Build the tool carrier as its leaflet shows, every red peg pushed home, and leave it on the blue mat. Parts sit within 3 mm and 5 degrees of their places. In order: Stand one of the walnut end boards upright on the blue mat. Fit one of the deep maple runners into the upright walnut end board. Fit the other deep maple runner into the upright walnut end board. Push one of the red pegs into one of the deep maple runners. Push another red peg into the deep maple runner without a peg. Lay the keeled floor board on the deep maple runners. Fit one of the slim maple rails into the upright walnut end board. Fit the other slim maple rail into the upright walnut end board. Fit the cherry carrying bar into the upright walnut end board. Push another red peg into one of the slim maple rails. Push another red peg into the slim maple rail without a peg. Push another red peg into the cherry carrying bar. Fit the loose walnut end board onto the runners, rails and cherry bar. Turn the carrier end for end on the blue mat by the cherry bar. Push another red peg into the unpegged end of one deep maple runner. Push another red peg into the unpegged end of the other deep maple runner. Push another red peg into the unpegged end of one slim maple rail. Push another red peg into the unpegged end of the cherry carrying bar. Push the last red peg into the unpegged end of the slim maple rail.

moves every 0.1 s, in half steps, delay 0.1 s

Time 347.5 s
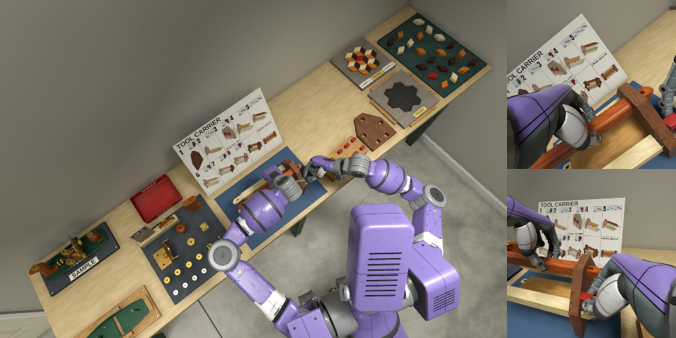C569 R531804361451581467443499582000t517536624i516559625m507545563r490544556e635792331 L500798354502600497553496415018t517466625i522433625m503434624r490460566e458753280

hold
R498504500500500498500
R496508501499500496500
R496510501
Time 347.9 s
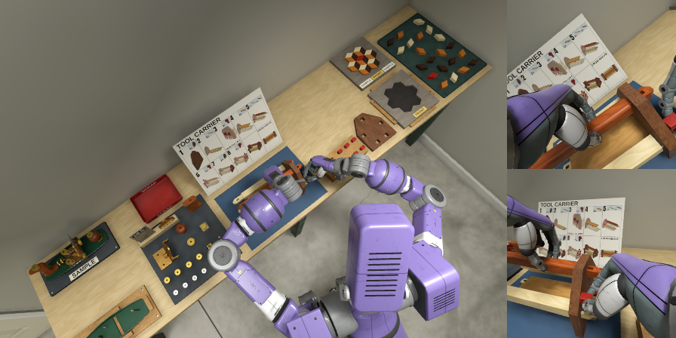C569 R530804361451581467443499582000t516536624i516559625m507545563r490544556e635792332 L500798354502600497553496415018t517466625i522433625m503434624r490460566e458753280

R498508500502500498500
R500506498
hold
hold
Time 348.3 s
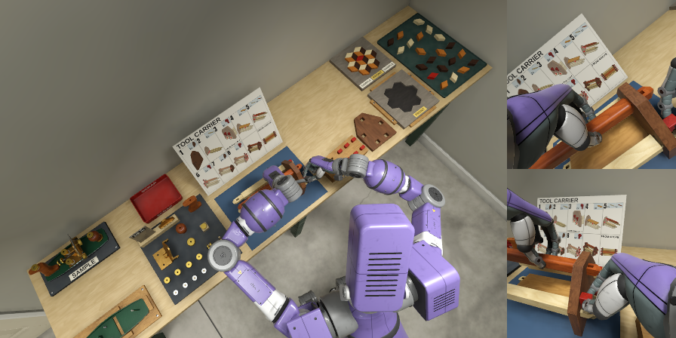C569 R530806361453582468443499582000t516536624i516559625m507545563r490544556e634792332 L500798354502600497553496415018t517466625i522432625m503433624r490460566e458753280

hold
R502496498500502500500
R503490495
R503496494502502500500
R501506496504500497500
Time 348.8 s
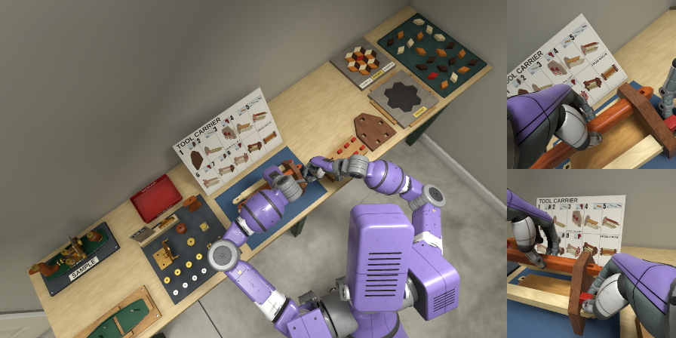C569 R530805361453582468444500583000t516536624i516559625m507545563r490544556e634792332 L500798354502600497553496415018t517466625i522433625m503434624r490460566e458753280

R500510498
hold
Rt503530486i506468483
hold
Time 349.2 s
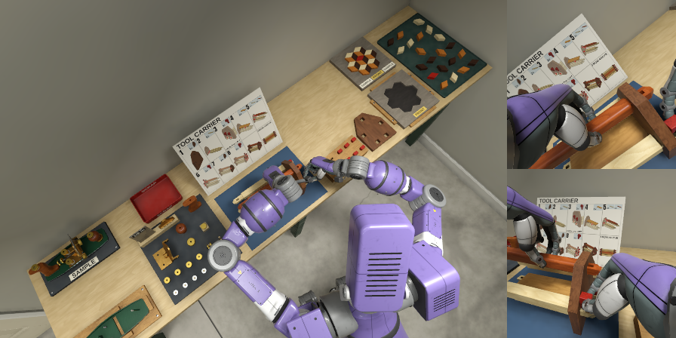C569 R531805361453583470444498583000t517536624i516559625m507545563r490544556e634792332 L500798354502600497553496415018t517466625i522432625m503433624r490460566e458753280

R498506498500500500500
R498500502500500502500
R497494505503500504500
R497498505
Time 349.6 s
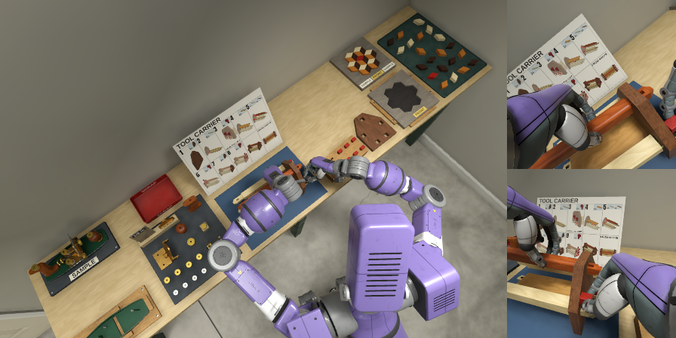C569 R531805361453583470444498583000t516536624i516559625m507545563r490544556e634792332 L500798354502600497553496415018t517466625i522433625m503434624r490460566e458753280

R496508503504500499500
R498510500
hold
hold
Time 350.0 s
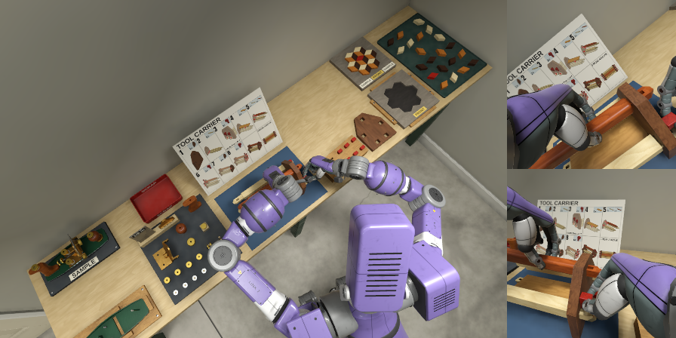C569 R530805361452583472444496583000t516536624i516559625m507545563r490544556e634793332 L500798354502600497553496415018t517466625i522432625m503433624r490460566e458753280

R500500498
R501494496500502500500
R503496494
R507500489500502502500
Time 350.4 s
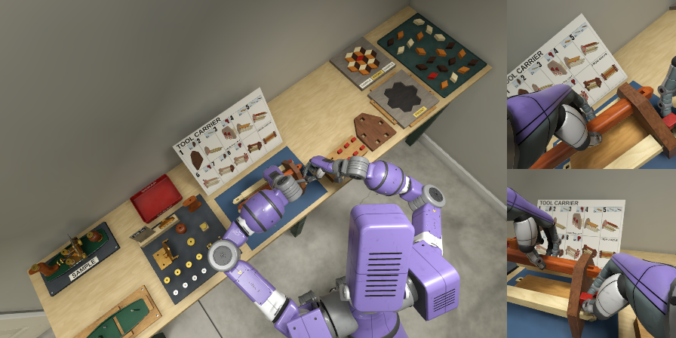C569 R530805361452583472444496583000t516536624i516559625m507545563r490544556e634792332 L500798354502600497553496415018t517466625i522433625m503434624r490460566e458753280

R507506491
R503510495502500498500
R500510498
hold
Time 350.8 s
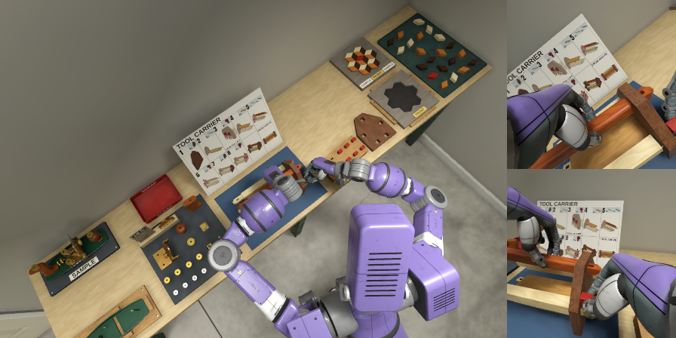C569 R531805360451583473445495583000t516536624i516559625m507545563r490544556e636793331 L500798354502600497553496415018t517466625i522432625m503433624r490460566e458753280

hold
R500500498
R500492498e501490506
R498492498500500500500
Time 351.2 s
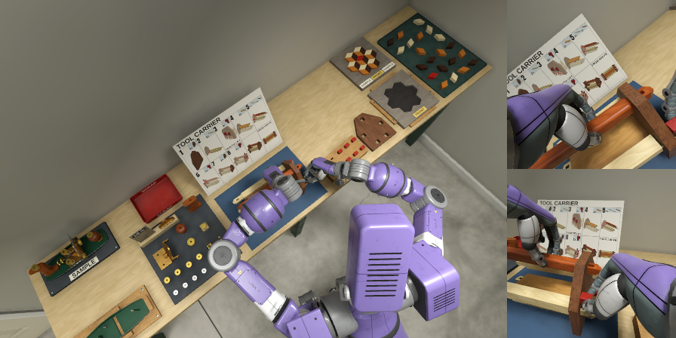C569 R531805360452584473445495583000t516536624i516559625m507545563r490544556e636793331 L500798354502600497553496415018t517466625i522433625m503434624r490460566e458753280

hold
hold
hold
R505498507
R508498517498500498500
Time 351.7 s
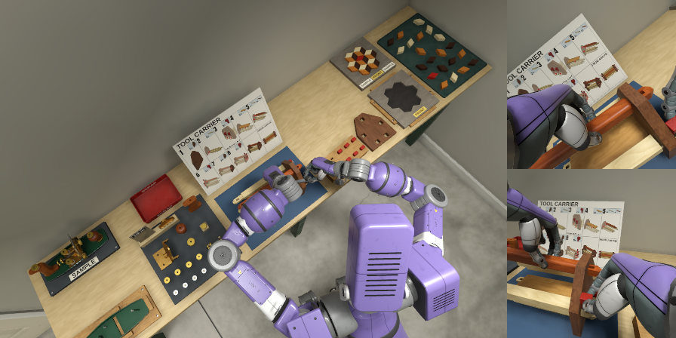C569 R531804360452584473445495583000t516536624i516559625m507545563r490544556e636792332 L500798354502600497553496415018t517466625i522433625m503434624r490460566e458753280

R508498515
hold
hold
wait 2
R502502500
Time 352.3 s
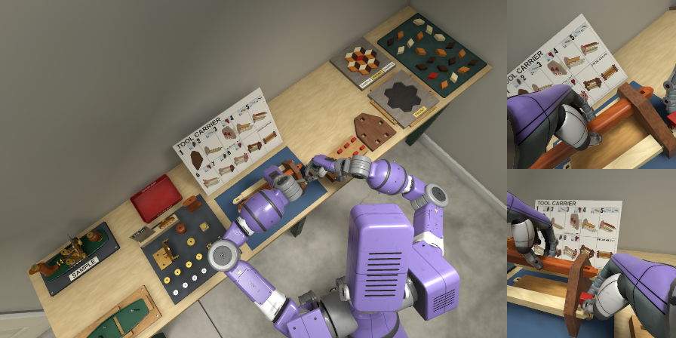C569 R532804362453584473445496583000t516536624i516559625m507545563r490544556e636791332 L500798354502600497553496415018t517466625i522433625m503434624r490460566e458753280

hold
hold
hold
R495504495497500505500
R491506491493502509500
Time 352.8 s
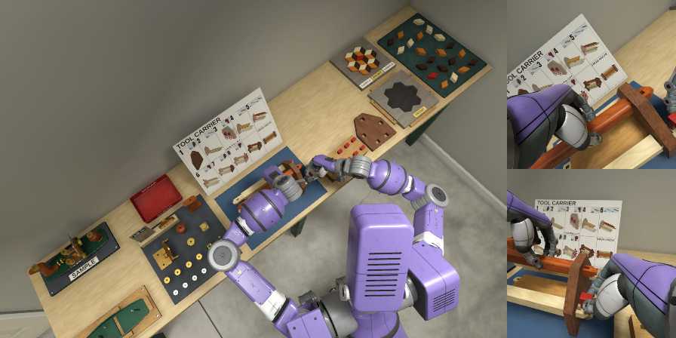C569 R532804362453584473445496583000t516536624i516559625m507545563r490544556e636791332 L500798354502600497553496415018t517466625i522433625m503434624r490460566e458753280

R491510491497502505500
R495512495
R497512496502500498500
hold
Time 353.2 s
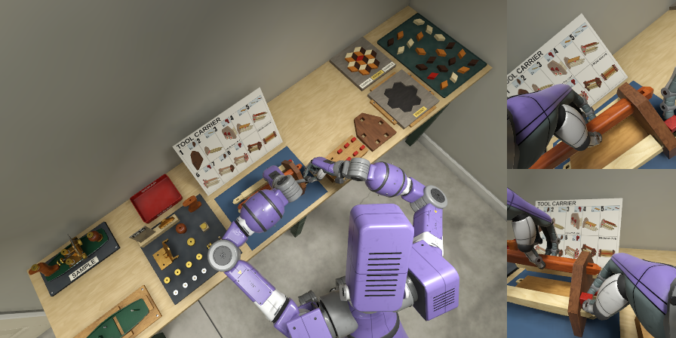C569 R531806361450582471446496584000t516536624i516559625m507545563r490544556e636793331 L500798354502600497553496415018t517466625i522433625m503434624r490460566e458753280

hold
R500500500
hold
hold
R498504498503500495500
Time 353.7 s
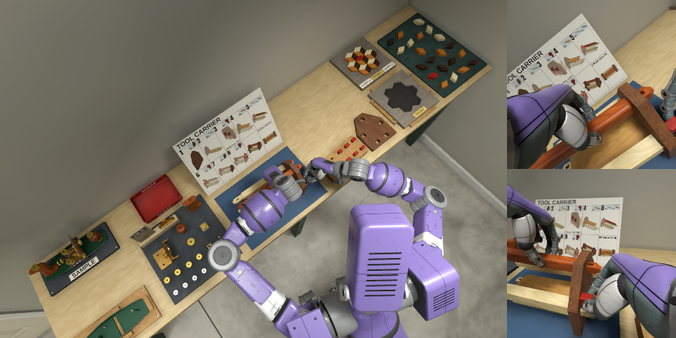C569 R531806360450582471446496584000t516536624i516559625m507545563r490544556e636793331 L500798354502600497553496415018t517466625i522433625m503433624r490460566e458753280

R496508499505502491500
R495512497507502489500
R495512497507502491500
R495514497505500493500
